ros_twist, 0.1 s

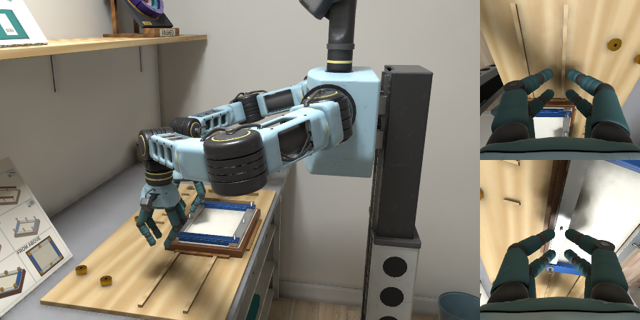R 451 8 910, -2 5 -100, -97 -24 0, 13, tips 19 -15 131, 19 15 131, -19 14 131, -19 -15 131. L 424 267 940, 0 0 -100, 100 1 0, 19, tips 18 17 131, 19 -18 131, -19 -17 131, -19 17 131. Base. Camera 56 1143 1403, 20 -94 -29, -98 -21 0

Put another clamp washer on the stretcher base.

right_twist: {linear: {x: 0.146, y: -0.183, z: 0.017}, angular: {x: 0.00, y: -0.01, z: -0.37}}
right_gripper: {position: 0.009}
right_thumb: {thumb_x: 0.000, thumb_y: 0.000, thumb_z: 0.000}
right_index: {index_x: 0.000, index_y: 0.000, index_z: 0.000}
right_middle: {middle_x: 0.000, middle_y: 0.000, middle_z: 0.000}
right_ring: {ring_x: 0.000, ring_y: 0.000, ring_z: 0.000}
left_twist: {linear: {x: 0.000, y: 0.000, z: 0.000}, angular: {x: 0.00, y: 0.00, z: 0.00}}
left_gripper: {position: 0.019}
left_thumb: {thumb_x: 0.000, thumb_y: 0.000, thumb_z: 0.000}
left_index: {index_x: 0.000, index_y: 0.000, index_z: 0.000}
left_middle: {middle_x: 0.000, middle_y: 0.000, middle_z: 0.000}
left_ring: {ring_x: 0.000, ring_y: 0.000, ring_z: 0.000}
cmd_vel: {linear: {x: 0.000, y: 0.000}, angular: {z: 0.00}}
